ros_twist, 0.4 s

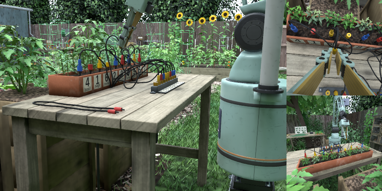R 599 -58 225, 47 -8 -88, -5 -100 6, 11. Camera 20 1204 228, 35 -92 -18, -93 -36 1

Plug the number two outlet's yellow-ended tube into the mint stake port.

twist: {linear: {x: 0.150, y: -0.130, z: 0.024}, angular: {x: 0.01, y: -0.44, z: 0.58}}
gripper: {position: 0.000}
